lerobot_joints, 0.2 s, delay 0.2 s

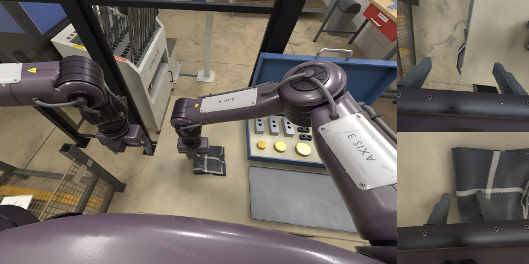R joints 91 -9 -121 77 -64 7 -6, 426 58 17, 1 -9 -100, 6 -99 9, 42. L joints 125 64 -129 133 -75 6 -21, 351 255 166, 0 0 -100, 7 -100 0, 100. Torso joints 768. Base. Head 7 56. Camera 127 11 648, 56 7 -83, 12 -99 0
{"right_j1.pos": 90.9, "right_j2.pos": -8.8, "right_j3.pos": -121.5, "right_j4.pos": 77.5, "right_j5.pos": -64.1, "right_j6.pos": 6.6, "right_j7.pos": -5.8, "right_grip.pos": 39, "left_j1.pos": 125.0, "left_j2.pos": 63.8, "left_j3.pos": -129.0, "left_j4.pos": 133.2, "left_j5.pos": -74.9, "left_j6.pos": 5.7, "left_j7.pos": -21.2, "left_grip.pos": 91, "t1.pos": 768.5, "forward.pos": 0.0, "left.pos": 0.0, "turn_left.pos": 0.0, "pan.pos": 6.9, "tilt.pos": 55.5}

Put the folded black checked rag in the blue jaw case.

{"right_j1.pos": 90.7, "right_j2.pos": -8.7, "right_j3.pos": -121.6, "right_j4.pos": 77.3, "right_j5.pos": -64.1, "right_j6.pos": 6.6, "right_j7.pos": -6.0, "right_grip.pos": 29, "left_j1.pos": 125.0, "left_j2.pos": 63.8, "left_j3.pos": -129.0, "left_j4.pos": 133.2, "left_j5.pos": -74.9, "left_j6.pos": 5.7, "left_j7.pos": -21.1, "left_grip.pos": 91, "t1.pos": 768.5, "forward.pos": 0.0, "left.pos": 0.1, "turn_left.pos": 0.0, "pan.pos": 6.9, "tilt.pos": 55.5}
